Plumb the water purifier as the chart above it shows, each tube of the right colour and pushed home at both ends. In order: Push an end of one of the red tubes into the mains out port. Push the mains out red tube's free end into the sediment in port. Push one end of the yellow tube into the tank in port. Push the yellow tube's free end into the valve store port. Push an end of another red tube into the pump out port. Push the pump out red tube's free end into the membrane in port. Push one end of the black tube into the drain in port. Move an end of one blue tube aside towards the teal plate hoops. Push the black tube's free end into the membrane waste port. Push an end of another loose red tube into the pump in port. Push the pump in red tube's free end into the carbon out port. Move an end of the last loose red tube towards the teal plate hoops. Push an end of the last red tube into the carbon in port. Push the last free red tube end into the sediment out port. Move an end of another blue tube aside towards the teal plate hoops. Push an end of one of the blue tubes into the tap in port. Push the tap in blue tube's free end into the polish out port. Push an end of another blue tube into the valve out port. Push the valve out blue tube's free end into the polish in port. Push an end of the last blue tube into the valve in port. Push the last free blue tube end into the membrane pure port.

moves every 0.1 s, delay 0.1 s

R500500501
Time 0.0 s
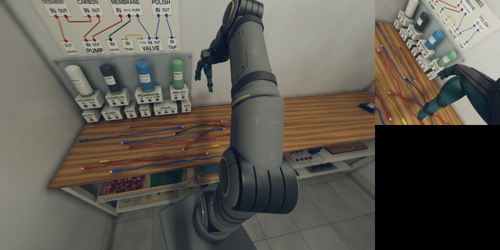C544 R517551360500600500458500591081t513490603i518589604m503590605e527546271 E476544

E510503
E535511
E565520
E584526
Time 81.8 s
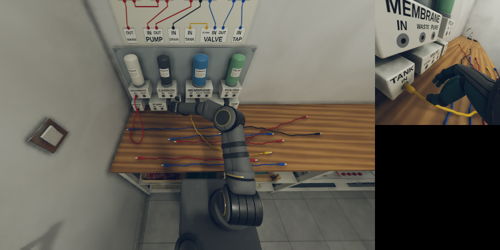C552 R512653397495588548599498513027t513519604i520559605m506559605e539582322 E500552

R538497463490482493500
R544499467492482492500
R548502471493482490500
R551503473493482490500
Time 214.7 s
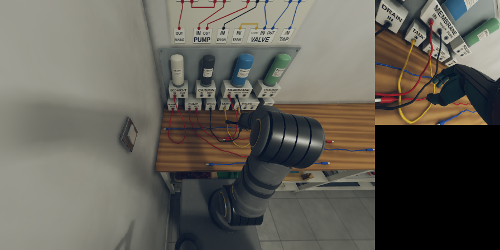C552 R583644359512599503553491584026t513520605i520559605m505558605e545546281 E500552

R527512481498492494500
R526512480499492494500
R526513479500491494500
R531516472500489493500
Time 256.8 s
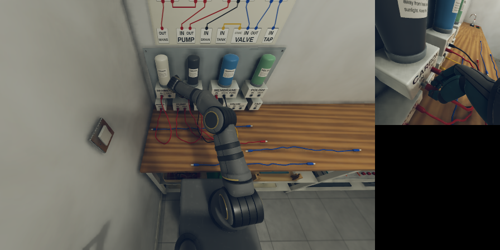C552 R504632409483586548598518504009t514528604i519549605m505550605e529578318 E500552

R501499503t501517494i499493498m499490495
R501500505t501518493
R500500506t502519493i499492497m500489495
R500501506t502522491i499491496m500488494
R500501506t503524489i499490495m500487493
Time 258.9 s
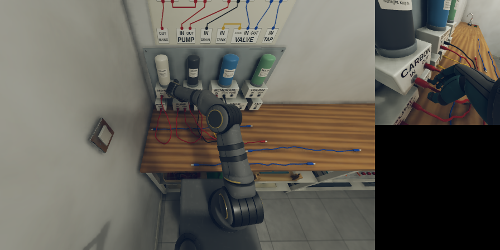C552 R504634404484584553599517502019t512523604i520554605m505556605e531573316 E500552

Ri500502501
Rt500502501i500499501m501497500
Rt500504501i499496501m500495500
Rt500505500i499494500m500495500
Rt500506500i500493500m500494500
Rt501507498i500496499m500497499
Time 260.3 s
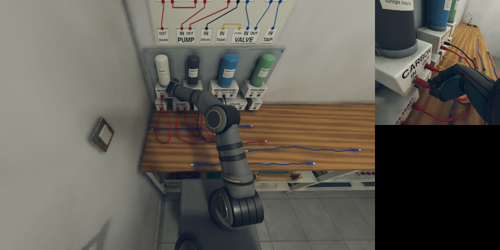C552 R504633406485584552599517501000t513533603i522544605m507545604e530575318 E500552

R499501515t502512496i499494498m499496499
R500501515t502509497i500495498m499498499
R499500512t501506498i500496499m499498500
R499501512t502505499i501497499m500499500
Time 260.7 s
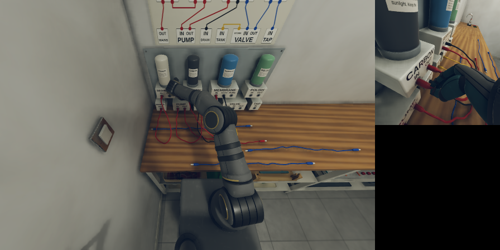C552 R504633408485584552599517501000t512533603i519545605m505545604e529577319 E500552

Rt502504499m500499500
hold
Rt502504499i501498500
Rm500499499
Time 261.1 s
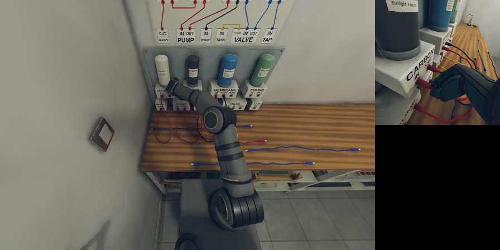C552 R504633409485584552599517501001t511532604i519545605m505545605e529578320 E500552

R499501511
R499500505t502501499i501502500m500503500
R500500499t502494500i501509501m500509501
R500500498t502490501i501513501m500512501
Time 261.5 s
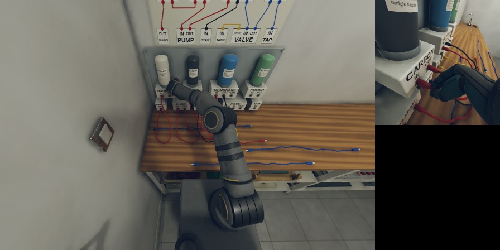C552 R504633408485584552599517501003t511531604i519546605m505546605e529577319 E500552

R501498498t501490501i501513501
R502489495t500493500m500506500
R504480491i500503500
R510475483498495499500
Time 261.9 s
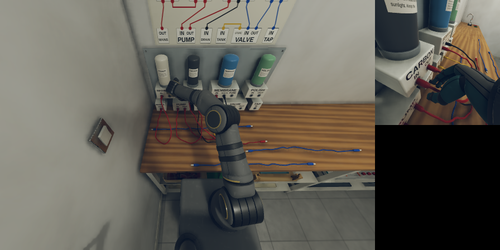C552 R504632406485584553599517502024t513521605i520559606m505558606e531574316 E500552

R518476474495490497500i500499500
R526482468492485496500
R530489466490483495500
R535495469490482493500
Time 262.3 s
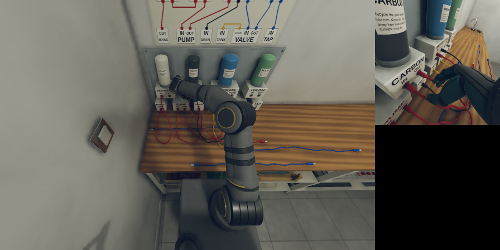C552 R510624397482587547598515512026t513520604i520559606m505559605e538563308 E500552

R538498473491482492500
R542501478492482492500
R546503482492483492500
R548505485493483491500
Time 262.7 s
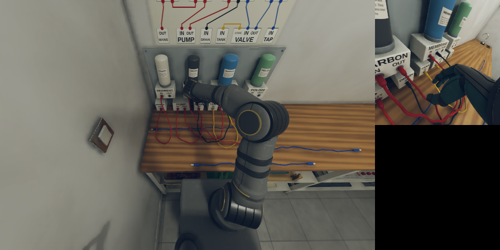C552 R523623386481593532594508533026t513520604i520558606m505559605e546553296 E500552

R549506487493482491500
R549506487493482491500
R549506487493482491500
R549506487493482490500
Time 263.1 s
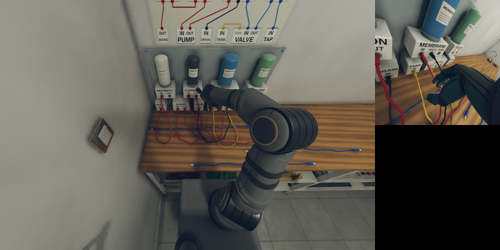C552 R541626381486597519584501554026t513520604i520558606m505559605e549549287 E500552

R549507487494482490500
R549508486494482490500
R549511486494482490500
R550516486496482490500
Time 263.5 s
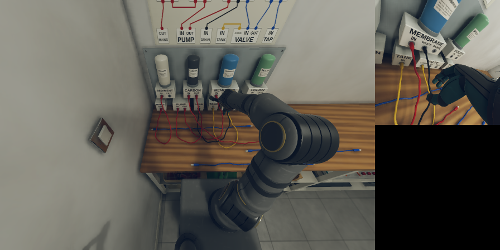C552 R560628375495599509569497572026t513520604i520558606m505559605e551547281 E500552

R550521486497482489500
R550526486499482488500
R548528486500482489500
R542528487500484490500
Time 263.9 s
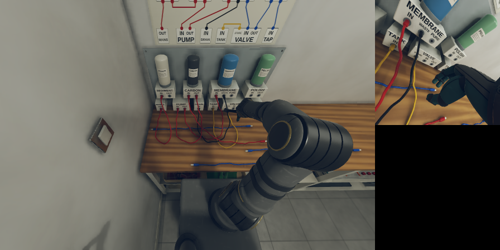C552 R579636370508600505550491586026t513520604i520558606m505559605e555547280 E500552

R535525487500486492500e527508502
R533524488500487492500e539512495
R538524488500486491500e553519488
R544527488501483489500e561527481
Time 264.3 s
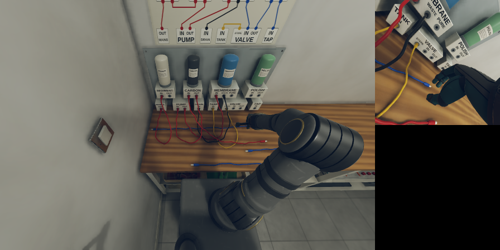C552 R594646365518598508531487594026t513520604i520558606m505559605e564550280 E500552

R547528487502482489500e563534474
R548529486502482489500e559541469
R544529485502483489500
R540528485502484490500
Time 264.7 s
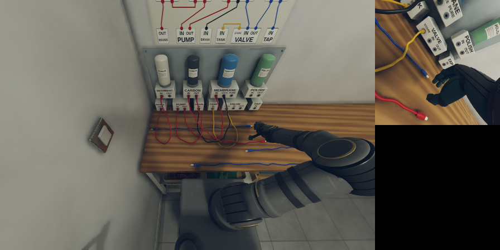C552 R611656360528595514508483598026t513520604i520558606m505559605e586561272 E500552

R531523488502487492500
R522517491502491494500
R511509495
R504504498501498499500
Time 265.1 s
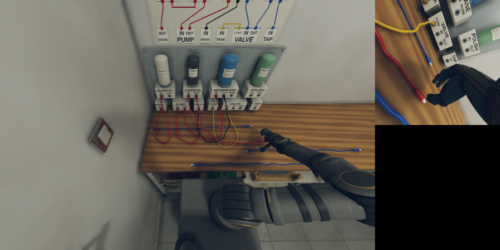C552 R623665356535591522489480597026t513520604i520558606m505559605e599576262 E500552

hold
hold
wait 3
R499500502
hold
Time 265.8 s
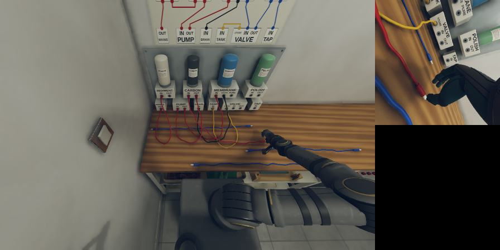C552 R625666355535590524487480597026t513520604i520558606m505559605e600579260 E500552

hold
hold
R497506499t500502500i500498500m500498500
R494513499t500507499i500496499m500496499
